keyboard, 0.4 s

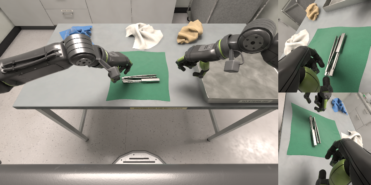R 190 402 337, 0 100 1, -84 -1 54, 16, tips 17 25 106, 17 69 108, 6 43 74, -10 41 66, -21 40 59. L -70 432 345, 0 100 0, -66 0 -75, 13, tips 17 -27 107, 18 -66 108, 7 -43 74, -10 -40 66, -22 -39 60. Base. Head 0 58. Camera 1325, 0 85 53, 100 0 0

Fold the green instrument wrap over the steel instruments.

R> a4 f1 s2 q2 L> a5 r2 s4 e3
